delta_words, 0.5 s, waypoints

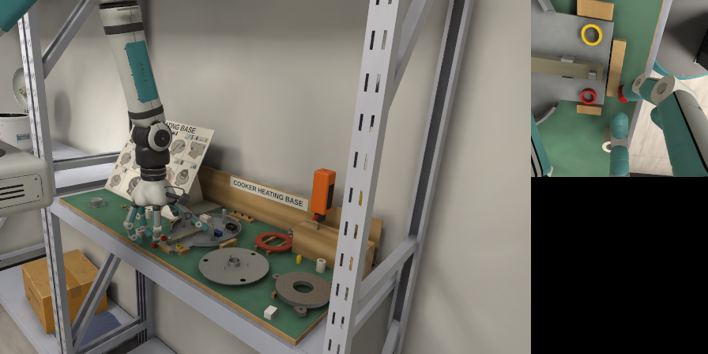R -253 402 807, 0 100 0, -99 0 -10, 107, tips 0 -126 122, 18 -5 147, 24 33 147, -11 15 147, -111 -36 130. Base. Camera 451, 2 28 96, 100 -6 0

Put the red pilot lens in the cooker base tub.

R down 15 tipaway 0 close 1t500501500i500500500m500501500r500500500l500500500 B500500500
